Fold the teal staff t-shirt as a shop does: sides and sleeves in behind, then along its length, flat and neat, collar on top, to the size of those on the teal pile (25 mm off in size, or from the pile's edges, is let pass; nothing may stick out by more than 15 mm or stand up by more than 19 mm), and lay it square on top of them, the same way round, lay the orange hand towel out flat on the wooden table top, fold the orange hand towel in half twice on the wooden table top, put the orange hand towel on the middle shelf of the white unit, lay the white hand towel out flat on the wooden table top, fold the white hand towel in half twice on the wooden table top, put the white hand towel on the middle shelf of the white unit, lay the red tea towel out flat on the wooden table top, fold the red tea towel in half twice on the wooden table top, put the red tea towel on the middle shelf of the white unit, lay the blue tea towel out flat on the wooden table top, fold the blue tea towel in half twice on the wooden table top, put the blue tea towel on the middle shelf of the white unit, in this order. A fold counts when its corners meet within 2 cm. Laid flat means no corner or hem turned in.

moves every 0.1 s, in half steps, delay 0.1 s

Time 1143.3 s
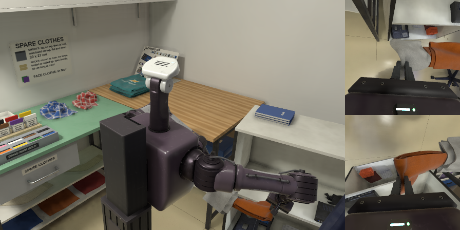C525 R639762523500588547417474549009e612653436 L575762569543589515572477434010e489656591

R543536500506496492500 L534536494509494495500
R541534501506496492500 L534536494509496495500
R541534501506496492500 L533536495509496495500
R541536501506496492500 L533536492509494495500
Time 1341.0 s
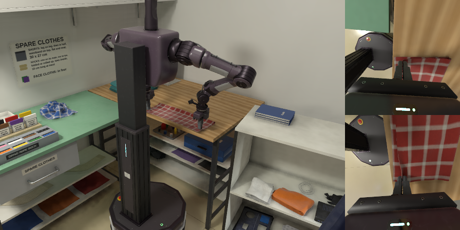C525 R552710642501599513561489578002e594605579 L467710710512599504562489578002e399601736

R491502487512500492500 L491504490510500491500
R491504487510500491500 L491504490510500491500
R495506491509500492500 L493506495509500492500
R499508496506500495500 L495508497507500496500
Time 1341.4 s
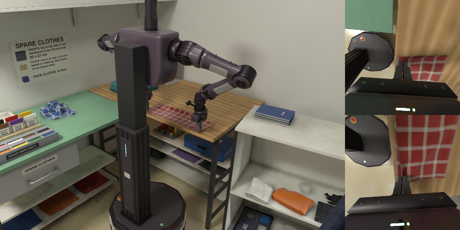C525 R550711640507598521560479577002e592604574 L466711708519598512561479577002e395600733

R501508499504500496500 L499508499506500498500
R500508500503500497510 L500508500503500497510
R497502497501500501500 L499502499499500499500
R496498496497500505500 L496498496494500502500
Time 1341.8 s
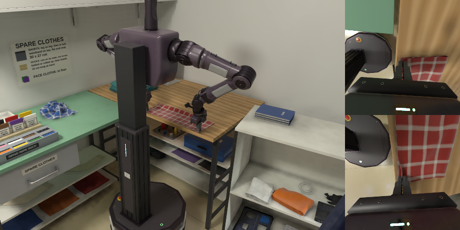C525 R550712640509597522560477577002e592605573 L465713708520597514560477576002e394601733

hold
hold
R499496499497500500500 L499496499
R499490499 L499490499499500501500
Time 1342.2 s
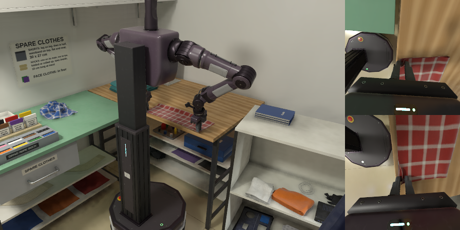C525 R550712639507598521560480577012e592605574 L465712708519598512561479577012e395601733

R499486499497500503500 L499486499497500503500
R499482499496500504500 L500482497496500504500
R499482499496500504500 L501480499496500504500
R500482497496500504500 L500482500496500504500
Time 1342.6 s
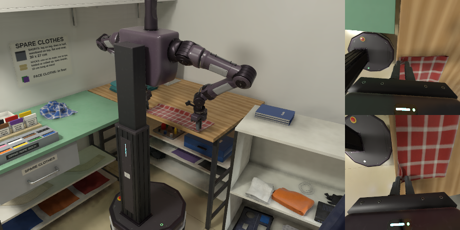C525 R550709640505598517561483578012e592604574 L465708708516598509561483577012e395599733

R501486499 L497486500496500504500
R499490499497500503500 L497490497
R499494499 L499494499
hold
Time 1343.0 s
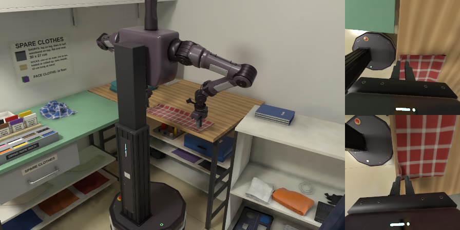C525 R550706640503599515561486578012e593603575 L465706708514599507561486578012e395599733

hold
hold
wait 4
R502500506496500501500 L504500504498500504500
R508502515491500502500 L508500512495500510500
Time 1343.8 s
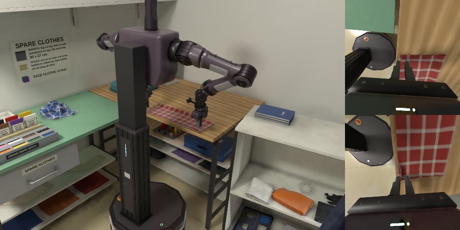C525 R551706640502599514561487578012e593604576 L466706708513599506562487578012e396599734

R513504521486500502500 L513502521492500512500
R514504522481502503500 L514504522492500515500
R509506516483502505500 L510508515493498517500
R505508509487500503500 L505510509494498514500
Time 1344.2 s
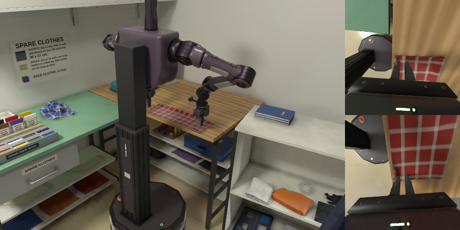C525 R554708645499600501562500578012e595608588 L469708713501600500562499579012e406602739

R500516500491500502500 L499516501497500508500
R499524499 L499522499
R497524497 L497524497
R499520499 L499520499
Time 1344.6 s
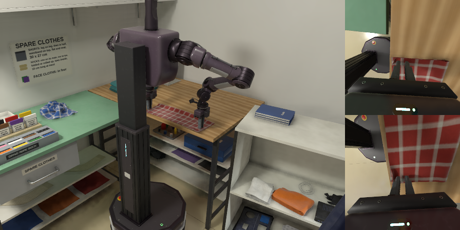C525 R554713645498600498562502578012e595611591 L469713713499600499562502578012e410605740

R500512500 L500512500e510500505
R499506499501500499506 L499506499500500500506
R499502496 L499502496
R496500493500500500512 L495502494500500500512
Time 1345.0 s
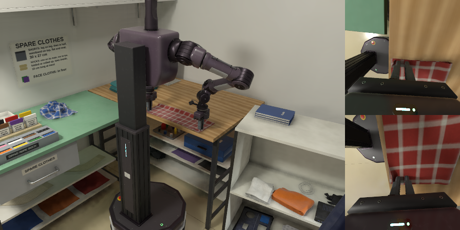C525 R554714645499600499562502578017e595612591 L469714713499600499562501578012e411605741

R493502493 L493500493
R493502493501500499506 L492500491500500500518
R493500493 L493500493
R495500491 L495500494
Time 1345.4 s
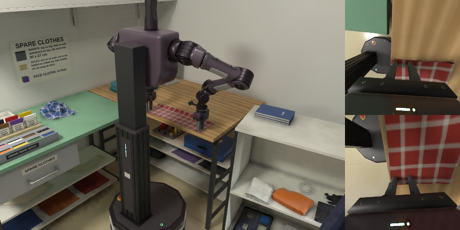C525 R552714644499600500562501578030e595612590 L467714711499600499562501578030e410605740

hold
L497500497
hold
hold
hold
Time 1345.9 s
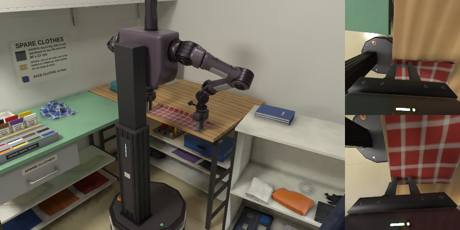C525 R552714643499600499562501578030e594612590 L467714711499600499562501578030e410605740

R499500499500500500506 L499500499500500500506
R497500497 L497500497
R496500496 L496500496
L496500496
hold
R499502499
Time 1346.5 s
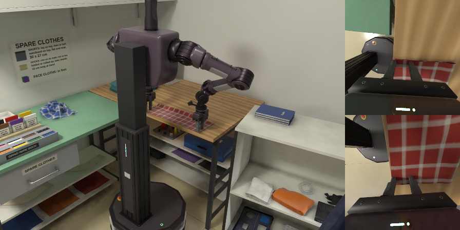C525 R552714643499600499562501578036e594612589 L467714711499600499562501578036e410605740

R499500499
L500498497
R499496499 L500496497
R499490499 L499490499501500499500
R499484499 L499484499
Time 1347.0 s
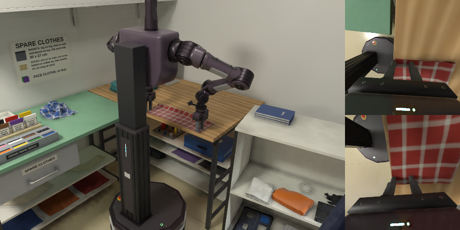C525 R552713643499600500562501578036e595612589 L467712710499600500562501578036e409605740

R499478499 L499480499
R500476497500500500503 L499476499500500500503
R497472497 L497470497
R497468497500500500504 L497468497500500500504
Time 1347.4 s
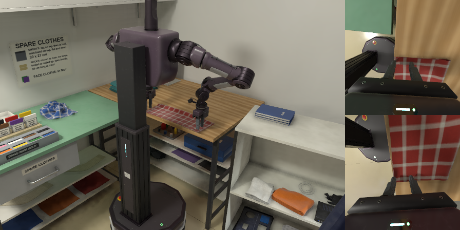C525 R552707642499600500562501578036e595610588 L467707710500600500562501578036e407602740

R497470497 L499470499
R497478497 L499478499
R499488499 L497488497
hold
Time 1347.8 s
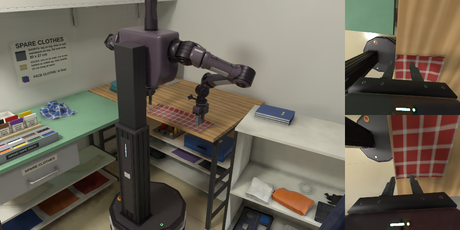C525 R551703642499600499562501578040e596608588 L466703710500600500562501578040e406601740

hold
hold
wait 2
B497498495
B487494482
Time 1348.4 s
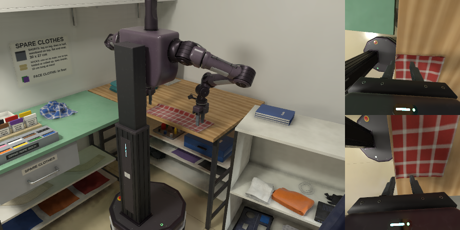C525 R552703641499600499563501578040e595608587 L467703710500600499563501578040e407601740

B474489464
B464484450
B460482444
B461483446
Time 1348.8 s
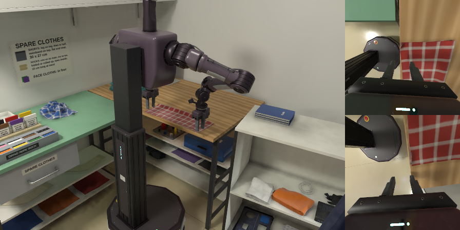C525 R548703610499600500574501567040e585608555 L475702691500600500574500567040e419601733

B469487456
B481492473
R501498513
hold
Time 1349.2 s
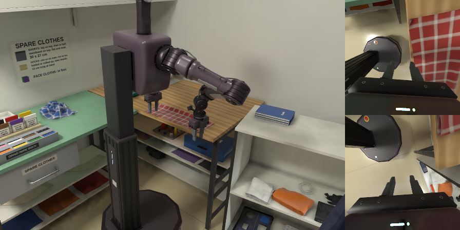C525 R545703599499600500578501562040e575608536 L477703684500600500578500562040e426601727

hold
hold
hold
hold
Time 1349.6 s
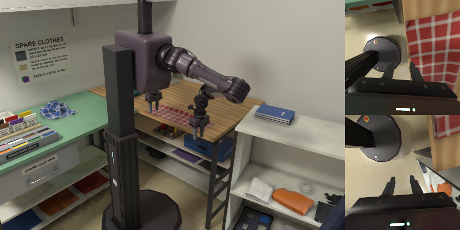C525 R545703599499600500578501562040e576608536 L478703685500600500578501562040e426601728

hold
hold
hold
hold
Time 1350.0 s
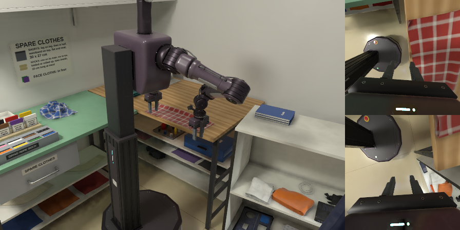C525 R545703599499600500578501562040e576608536 L478703685499600500578501562040e426601727

R511492498501500499500 L514492498500506500500
R527482500503500495500 L533484501500514500503
R542474503506500492500 L555478502500522500500
R554468503508500491500 L569474503500530500506
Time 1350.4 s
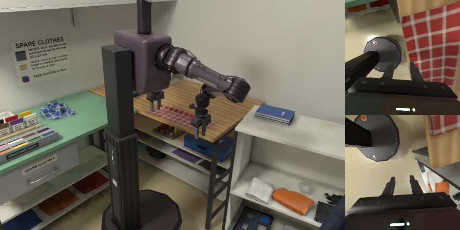C525 R552699600503600503578496562040e575605533 L487699685500600499586501552046e432601728

R559466504508500491500 L575474500501532499500
R556466503508498491500 L574476496501532499500
R551468503508498491500 L573480492500532500500
R548468503508500491500 L570484489500530500504e577494493
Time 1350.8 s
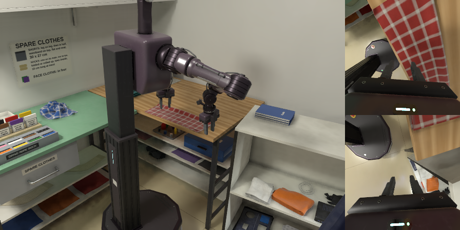C525 R563692601509599508577488562040e573599527 L502695685500600500595500532046e448601729

R547470504509500489500 L566488484500530500500e581478492
R544474504509500489500 L565492480500532500500e582478486
R538476501508500491500 L564496475501532499500e573492480
R538476501506500492500 L563500471500532500500e571500474
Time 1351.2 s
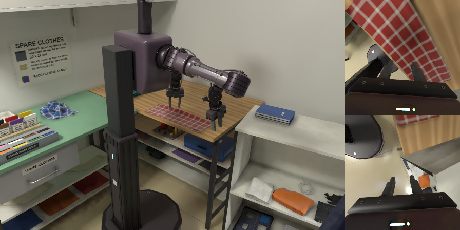C525 R574687602517598514576478561040e570594522 L517694680500600500600500508050e465598726

R537476502506500492500 L561502470500530500500e568502471
R534478502505500493500 L561504470500530500503e567502467
R531478502505500493500 L563506468500532500500
R530478503506500492500 L564508467500532500504
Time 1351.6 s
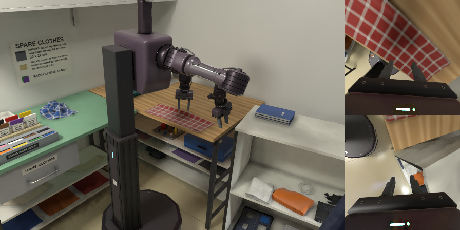C525 R583681602523596519574471560040e568591519 L533695673498600500598502481050e481598718

R530480503506500492500 L563510463500530500500
R528480502506500492500 L562512461500530500500
R525480502506500492500 L563516460500532500500
R523482501506500492500 L563518460501532499500
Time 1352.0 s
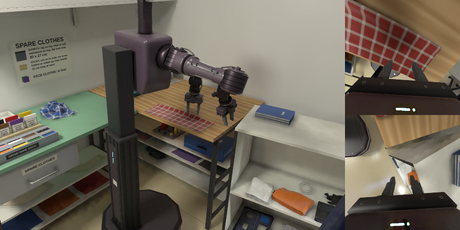C525 R589678602527594522573465559040e565589516 L546698665498600501592502461054e494600707

R521484503506500492500 L562522456501532499500
R520486501505500493500 L562522456500530500500
R513490499503500495500 L550520463500524500500
R507492502503500495500 L534514472499516499500
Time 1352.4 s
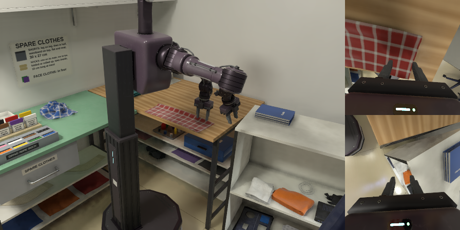C525 R593675602532591526571459557040e564588514 L559703656497600502581503441054e505602691

L515508487499508499500
R496496501
L496498501501500499500
hold
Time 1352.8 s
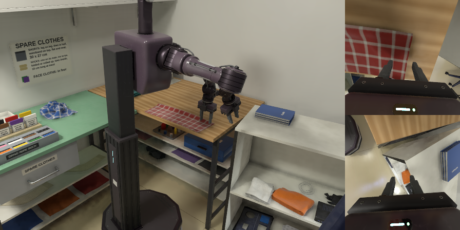C525 R594675603533591526570458557040e563587513 L562704654498600502579503439054e507602688

hold
L499506499500502500500
L497518497
L495526497500502500500
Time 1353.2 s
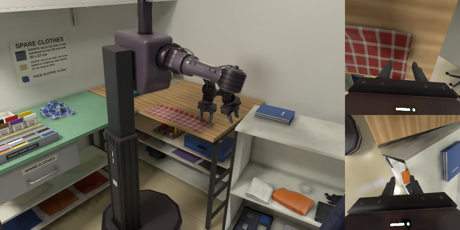C525 R594675602533591526570458557040e563587513 L562706654498600502578503438054e507603687

L495530497500504500496
L496528496500506500500
L497522497
L497518500
